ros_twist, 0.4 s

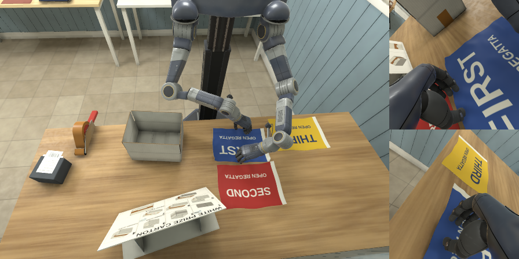R 392 102 840, 0 0 -100, 6 100 0, 31, tips 15 24 124, 22 70 125, 4 70 125, -13 70 121, -27 72 109. L 569 89 838, 0 0 -100, 5 100 0, 31, tips 15 -24 124, 21 -70 125, 4 -69 125, -13 -71 122, -28 -72 109. Base. Camera 973 -227 1745, -54 6 -84, 5 100 3

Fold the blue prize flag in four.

right_twist: {linear: {x: -0.001, y: 0.000, z: -0.047}, angular: {x: 0.00, y: 0.00, z: 0.00}}
right_gripper: {position: 0.031}
right_thumb: {thumb_x: 0.000, thumb_y: 0.000, thumb_z: 0.000}
right_index: {index_x: 0.000, index_y: 0.000, index_z: 0.000}
right_middle: {middle_x: 0.000, middle_y: 0.000, middle_z: 0.000}
right_ring: {ring_x: 0.000, ring_y: 0.000, ring_z: 0.000}
right_little: {little_x: 0.000, little_y: 0.000, little_z: 0.000}
left_twist: {linear: {x: -0.001, y: 0.000, z: -0.047}, angular: {x: 0.00, y: 0.00, z: 0.00}}
left_gripper: {position: 0.031}
left_thumb: {thumb_x: 0.000, thumb_y: 0.000, thumb_z: 0.000}
left_index: {index_x: 0.000, index_y: 0.000, index_z: 0.000}
left_middle: {middle_x: 0.000, middle_y: 0.000, middle_z: 0.000}
left_ring: {ring_x: 0.000, ring_y: 0.000, ring_z: 0.000}
left_little: {little_x: 0.000, little_y: 0.000, little_z: 0.000}
cmd_vel: {linear: {x: 0.000, y: 0.000}, angular: {z: 0.000}}
